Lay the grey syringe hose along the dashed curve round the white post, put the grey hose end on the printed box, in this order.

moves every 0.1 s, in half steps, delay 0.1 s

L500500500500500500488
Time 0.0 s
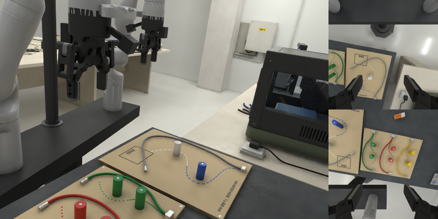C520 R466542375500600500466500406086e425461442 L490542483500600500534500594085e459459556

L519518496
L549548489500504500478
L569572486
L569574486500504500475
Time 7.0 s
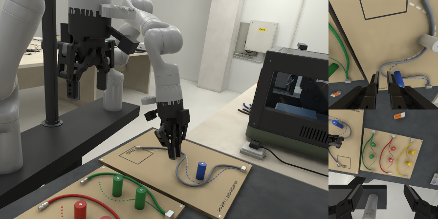C520 R466542375500600500466500406085e425461442 L515593421521597485556501583026e470496505

L429502582511448519504
L430500581510450520500
L430502581507454520503
L435504577504458519500
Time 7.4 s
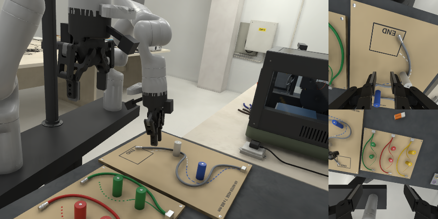C520 R466542375500600500466500406085e425461442 L500593438511599497521501598033e464487511

L439502569501464519500
L461500546502476513500
L484500519
hold
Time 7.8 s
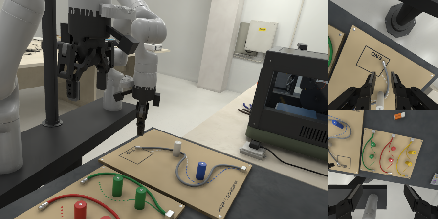C520 R466542375500600500466500406085e425461442 L489593450501600499498501600034e462480517

hold
hold
hold
L500534497500494500493e497512485
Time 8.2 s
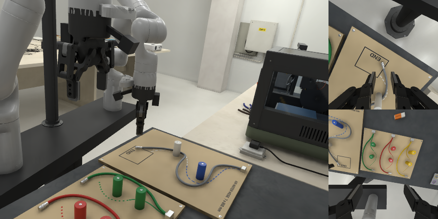C520 R466542375500600500466500406085e425461442 L489593451500600500499500600034e462481517

L500566497500490500500e498524474
L500578500e503528470
L502558499
L501534502500498500500
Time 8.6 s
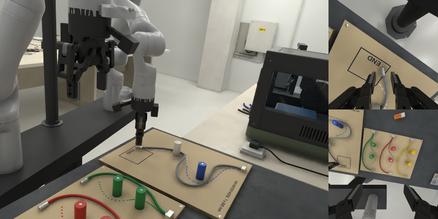C520 R466542375500600500466500406085e425461442 L490605450500600500494500600030e463486512

hold
hold
L500500500498500501473
hold
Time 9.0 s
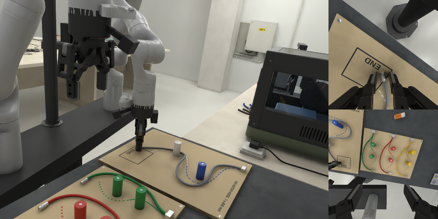C520 R466542375500600500466500406085e425461442 L490608450500600500493500600025e463487511

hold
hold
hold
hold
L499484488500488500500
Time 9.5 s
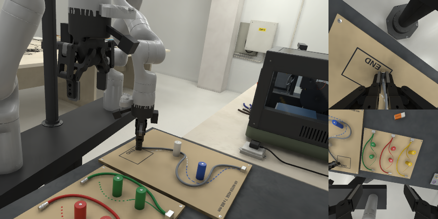C520 R466542375500600500466500406085e425461442 L490608450500600500493500600009e463486511

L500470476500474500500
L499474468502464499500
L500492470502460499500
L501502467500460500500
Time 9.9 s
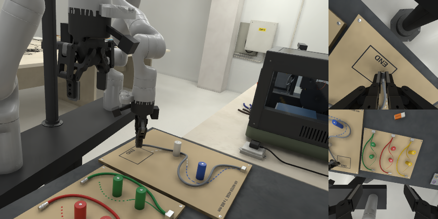C520 R466542375500600500466500406085e425461442 L490604445500600500472500596010e461489508

L501504467500462500500
L500520473500468500500
L499532478500476500500
L501522487500486500500
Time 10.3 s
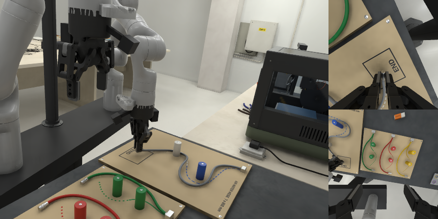C520 R466542375500600500466500406085e424461442 L489606439500600501448499585009e460495503

hold
hold
L500502503
L500502503500500500525
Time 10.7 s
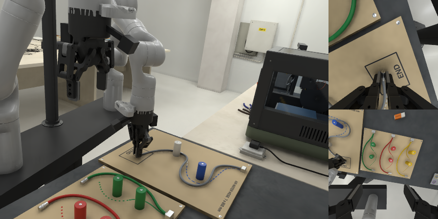C520 R466542375500600500466500406085e425461442 L490608437500600500444500583009e460496503

hold
hold
hold
hold
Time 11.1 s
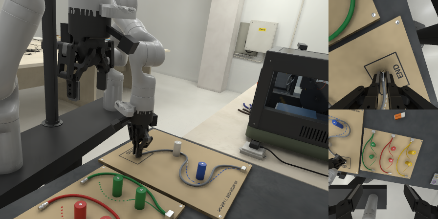C520 R466542375500600500466500406085e425461442 L490608438500600500444500583017e460496503

hold
L500492497
L500464500
L500432500e490476517
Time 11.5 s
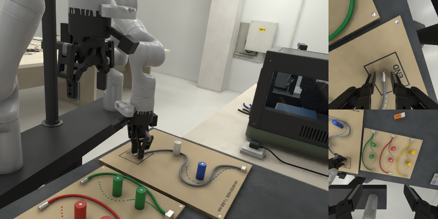C520 R466542375500600500466500406085e425461442 L490607438500600501444500583034e460494503

L500416497e490474520
L499418498e496478518
L501414502e500480517
L501412502e502482516
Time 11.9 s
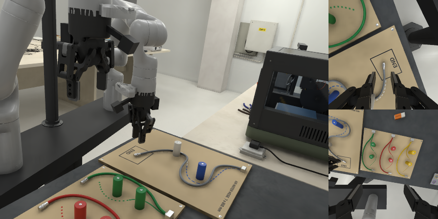C520 R466542375500600500466500406085e425461442 L489589438500600500445500583034e458489508

L501448502
L500486500
hold
hold
